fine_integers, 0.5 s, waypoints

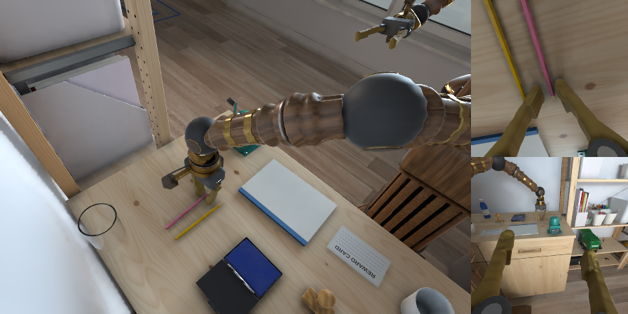R 407 -60 229, 13 98 -14, 95 -16 -25, 100. L 421 598 17, 0 0 -100, 100 6 0, 19. Camera 142 822 596, 42 -48 -77, -69 -72 8
40698,-5984,22863,-15183,-10199,-10532,10000,42114,59843,1675,21488,22907,-40,1912

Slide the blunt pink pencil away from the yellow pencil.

40609,-5947,22918,-15190,-10194,-10550,10000,42112,59829,1401,21484,22912,-41,1912
